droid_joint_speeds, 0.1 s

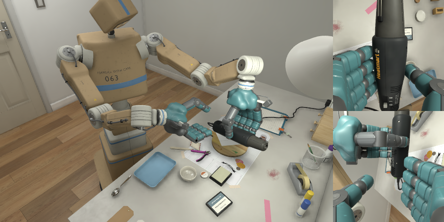R joints 61 -2 69 67 -80 111, 654 187 1052, 8 94 -32, 29 -33 -90, 60, tips 0 -45 180, 43 41 184, 14 41 184, -14 41 184, -43 41 184. L joints 69 34 59 42 -110 107, 735 308 1009, 25 -22 -94, 11 -96 25, 57, tips 0 45 180, 43 -38 184, 14 -38 184, -14 -38 184, -43 -38 184. Torso joints 418. Camera 1215 -252 1605, -72 36 -59, 44 90 0

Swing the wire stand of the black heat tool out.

[0.16, 0.19, -0.05, 0.48, -0.34, -0.59, 0.74, 0.000, -0.025, 0.005, 0.000, 0.000, 0.000, 0.000, 0.000, 0.000, 0.000, 0.000, 0.000, 0.000, 0.000, 0.000, -0.65, 0.42, 1.08, 0.98, 0.08, -0.15, 0.73, 0.000, 0.000, 0.000, 0.000, 0.000, 0.000, 0.000, 0.000, 0.000, 0.000, 0.000, 0.000, 0.000, 0.000, 0.000, 0.000]
